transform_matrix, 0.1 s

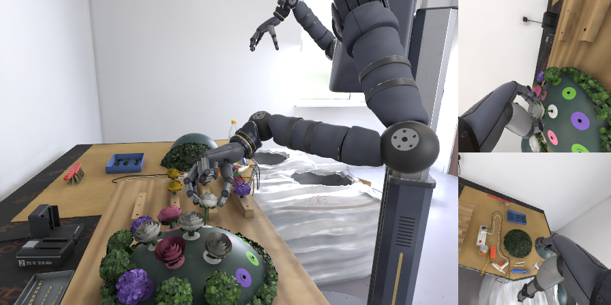R 456 -393 604, 0 0 -100, 100 0 0, 96, tips 15 -12 123, 21 106 124, 4 106 125, -13 107 122, -28 104 102. L 337 454 213, -15 65 -75, -94 -34 -11, 37, tips 15 -21 124, 24 -73 125, 6 -73 125, -10 -43 56, -22 -42 51. Base. Camera 71 1004 471, 36 -90 -24, -93 -37 1
right matrix: -0.001 1.000 0.000 0.456 1.000 0.001 0.000 -0.393 0.000 0.000 -1.000 0.604; gripper: 0.096; thumb: 0.015 -0.012 0.123; index: 0.021 0.106 0.124; middle: 0.004 0.106 0.125; ring: -0.013 0.107 0.122; little: -0.028 0.104 0.102
left matrix: 0.323 -0.935 -0.145 0.337 -0.686 -0.337 0.645 0.454 -0.653 -0.109 -0.750 0.213; gripper: 0.037; thumb: 0.015 -0.021 0.124; index: 0.024 -0.073 0.125; middle: 0.006 -0.073 0.125; ring: -0.010 -0.043 0.056; little: -0.022 -0.042 0.051
base: 0.000 0.000 0.000

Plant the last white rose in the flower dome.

right matrix: -0.001 1.000 0.000 0.456 1.000 0.001 0.000 -0.393 0.000 0.000 -1.000 0.603
left matrix: 0.323 -0.935 -0.145 0.337 -0.685 -0.337 0.646 0.458 -0.653 -0.109 -0.750 0.204; gripper: 0.023; thumb: 0.015 -0.031 0.122; index: 0.023 -0.068 0.124; middle: 0.006 -0.068 0.124; ring: -0.011 -0.043 0.055; little: -0.022 -0.042 0.050
